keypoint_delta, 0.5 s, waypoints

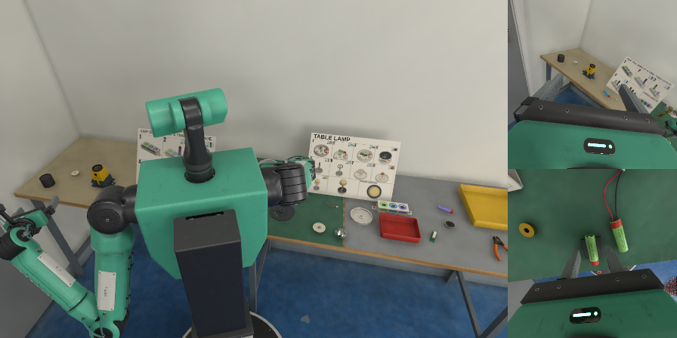R -176 1092 1056, 0 100 -1, 98 -1 -21, 48. L -748 771 779, -24 21 95, 94 -19 28, 110. Base. Camera 1945, -1 62 78, 100 2 0

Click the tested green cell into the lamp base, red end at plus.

R499507500501500500501499499 L500500500500500500500500500 B500500500
